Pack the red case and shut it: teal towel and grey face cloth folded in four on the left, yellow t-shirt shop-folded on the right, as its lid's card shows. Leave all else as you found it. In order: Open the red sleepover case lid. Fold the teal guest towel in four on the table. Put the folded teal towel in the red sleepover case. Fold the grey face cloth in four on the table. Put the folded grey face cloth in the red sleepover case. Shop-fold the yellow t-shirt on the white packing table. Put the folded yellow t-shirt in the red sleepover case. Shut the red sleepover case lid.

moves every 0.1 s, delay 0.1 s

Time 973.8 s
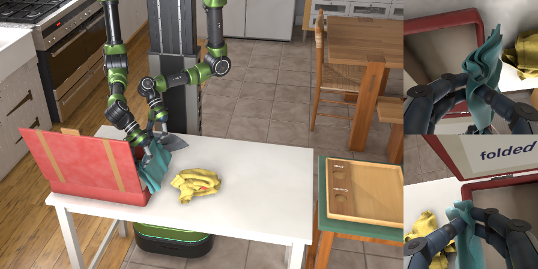C534 R434767592507595469404515525002t500487644i512507646m488506645e402705698 L445767636487591461589493455003t500511644i512491645m488492646e514707702

R471509507 L470508507
R472513507 L472512507
R475516507 L475515507
R478516506 L478516506
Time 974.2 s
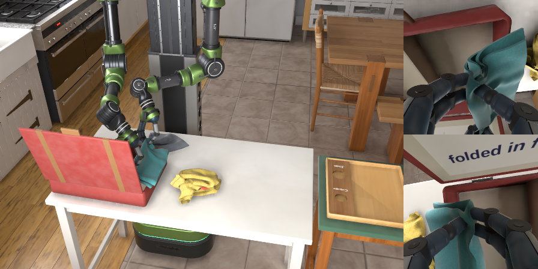C534 R425770594507595469404515525002t500487644i512507646m488506645e400706701 L436770638487591461589493455003t500511644i512491645m488492646e507708699

R482515505 L483515505
R487513504 L487513505
R491510503 L491510504
R495506502
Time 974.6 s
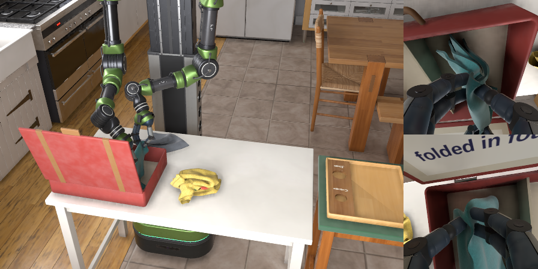C534 R419775595507595469404515525002t500487644i512507646m488506645e399706701 L430775640487591461589493455003t500511644i512491645m488492646e501708697

L498503502
hold
hold
hold
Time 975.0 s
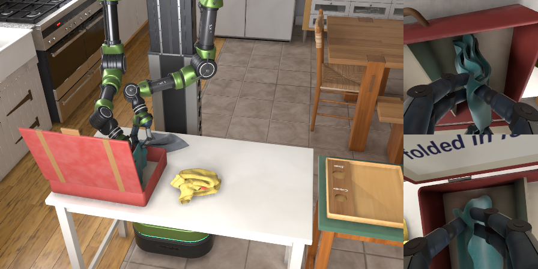C534 R418777595507595469404515525002t500487644i512507646m488506645e399706701 L428777640487591461589494455003t500511644i512491645m488492646e500707696

hold
hold
hold
hold
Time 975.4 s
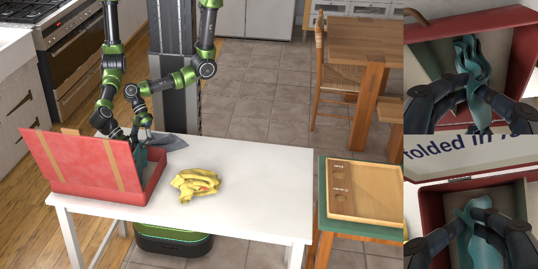C534 R417777595507595469404515525002t500487644i512507646m488506645e399706701 L428777640487591461589494455003t500511644i512491645m488492646e500707696

hold
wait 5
R501497500 L501497501
R501494500 L502494501500501500500
R503490500 L504490501
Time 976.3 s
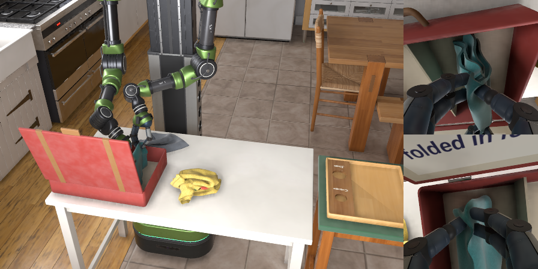C534 R418777595507595469404515525002t500487644i512507646m488506645e399706701 L428777640487591461589494455003t500511644i512491645m488492646e500707696

R505487500 L506487500
R510486499499499501500 L510486499
R515488497 L515487498
R519491497 L518490498
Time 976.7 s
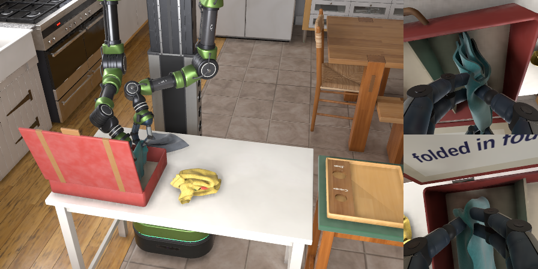C534 R419773595507595469404515525002t500487644i512507646m488506645e399706702 L430773640487591462588494454003t500511644i512491645m488492646e502708697

R521494496 L521493497
R522496496 L522496497
R522497495 L522498496
R522498495 L522499496
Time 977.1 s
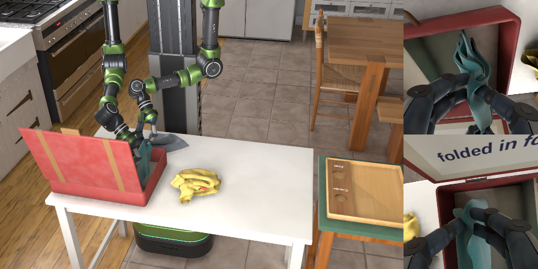C534 R424771594506595468404514524002t500487644i512507646m488506645e400706701 L435771639487591462589494454003t500511644i512491645m488492646e507708699

R522499495 L522499496
R522500496 L523500497
R522501496 L522501497
R521502496 L521502497
